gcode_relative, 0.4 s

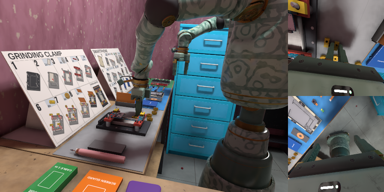R 446 -44 149, 0 0 -100, 0 -100 0, 110. L 339 405 16, 1 0 -100, 53 -85 1, 13. Base. Camera -208 950 310, 67 -70 -27, -71 -70 7

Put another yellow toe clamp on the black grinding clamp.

T2 G91 G1 X-4.2 Y4.1 Z20.7 A0.0 B0.0 C7.7 S7.6
